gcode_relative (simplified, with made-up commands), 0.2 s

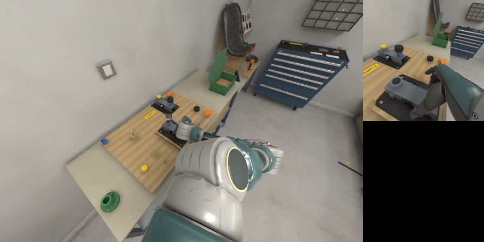R 273 -527 146, 47 -15 -87, -18 -98 7, 72, tips 15 -13 123, 15 106 124, 6 44 76, -10 41 67, -21 39 62. Base. Head -68 49. Camera 78 -78 751, 24 -61 -75, -93 -37 0

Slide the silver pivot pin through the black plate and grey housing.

G91 G1 X2.8 Y1.5 Z2.3 A-0.1 B-0.3 C0.3 S60.6
M100 (thumb) 1.0 9.6 1.6
M100 (index) -0.3 -9.2 2.0
M100 (little) -0.3 0.6 -1.7
